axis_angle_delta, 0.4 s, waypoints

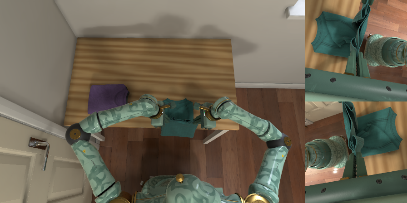R 455 -74 970, -7 42 -91, 100 -2 -8, 4. L 459 65 976, -7 -42 -90, -100 3 7, 4. Base. Camera 212 102 2015, 31 3 -95, 2 -100 -3

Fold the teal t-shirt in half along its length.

right position: 3.2 -0.1 0.0; rotation: 0.08 1.00 0.05 3.2; gripper: 0.4
left position: 3.1 -0.1 0.1; rotation: -0.04 1.00 -0.02 3.3; gripper: 0.0
base: 0.0 0.0 0.0
